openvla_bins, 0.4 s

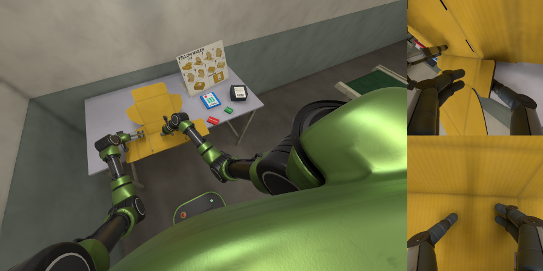R -228 -28 938, -18 12 98, 86 -46 21, 66, tips 0 -40 145, 12 43 147, -12 43 145. L -416 -13 882, 51 -25 82, -85 4 53, 36, tips 0 27 144, 12 -26 146, -12 -26 146. Base. Camera 821, 0 -50 -87

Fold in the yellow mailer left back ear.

128 128 128 128 128 128 141 128 128 128 128 128 128 128 128 128 136 130 126 107 108 107 69 128 127 129 128 128 128 128 128 128 128 128 128
